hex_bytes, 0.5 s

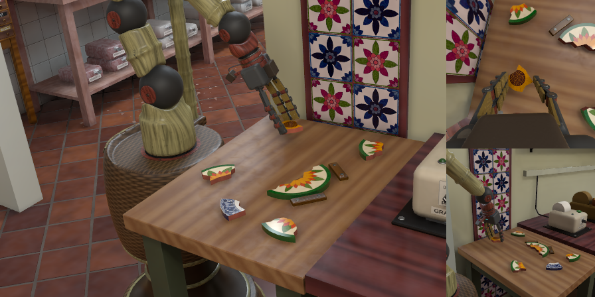R 93 671 1497, 39 92 -9, -40 7 -92, 61. Camera 740, -5 44 90, 99 11 0

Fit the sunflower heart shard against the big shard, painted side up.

8C7A3882A63A859C2793D
